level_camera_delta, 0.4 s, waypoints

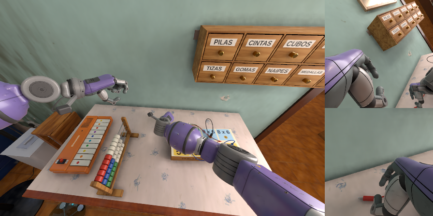R -2 556 469, -35 82 46, 73 -7 68, 11, tips 17 28 107, 18 66 108, 6 43 74, -10 40 66. L -162 275 354, 41 85 34, -65 53 -54, 11, tips 17 -28 106, 18 -66 108, 6 -44 74, -10 -40 66. Base. Camera 595, 0 69 72, 100 0 0

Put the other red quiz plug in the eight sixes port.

R489543518500502500501t500499500i500500500m500500500r500500500 L500500500500500500501t500500500i500500500m500500500r500500500 B500500500
